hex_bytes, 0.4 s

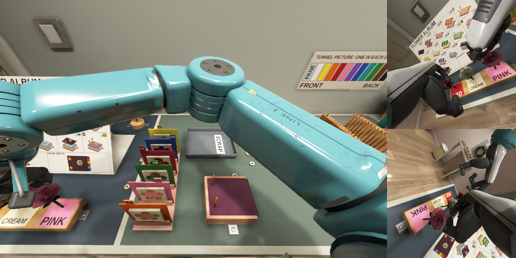R -340 283 150, -10 94 33, -95 0 -30, 1, tips 18 34 106, 19 56 108, 7 44 65. L -456 256 73, 0 100 0, 26 0 -97, 24, tips 16 -19 106, 17 -74 108, 6 -43 74. Base. Head -28 40. Camera 404, 0 64 77, 100 0 0

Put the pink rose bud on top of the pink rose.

81C7F48407B77D881BFFF800800800800800800800800800800800800800800800BED800800800800800800800800800800800800800800
